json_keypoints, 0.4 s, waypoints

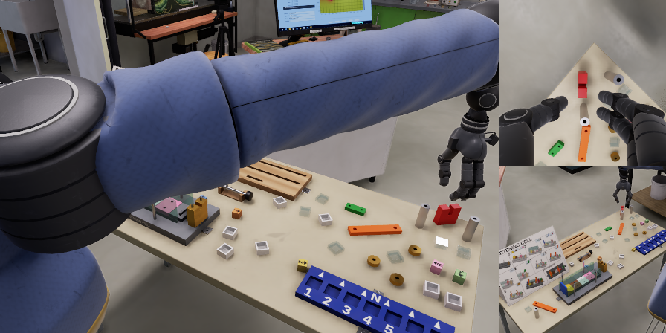R 833 -798 128, -4 0 -100, -92 -40 4, 49, tips 0 -37 177, 15 35 178, -15 35 178. Base. Camera -160 -498 727, 81 24 -53, 29 -96 2
{"arm": {"points": [837.8, -797.6, 248.2, 864.7, -783.8, 127.0, 801.1, -811.3, 129.6], "thumb": [0.0, -36.7, 176.6], "index": [15.2, 35.1, 177.9], "middle": [-15.2, 35.1, 177.9]}, "base": [0.0, 0.0, 0.000]}

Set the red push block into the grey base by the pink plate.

{"arm": {"points": [840.8, -809.7, 225.5, 868.3, -796.5, 104.4, 805.6, -826.1, 106.8], "thumb": [0.0, -36.8, 176.6], "index": [15.2, 34.7, 177.8], "middle": [-15.2, 35.5, 177.8]}, "base": [0.0, -0.1, -0.001]}
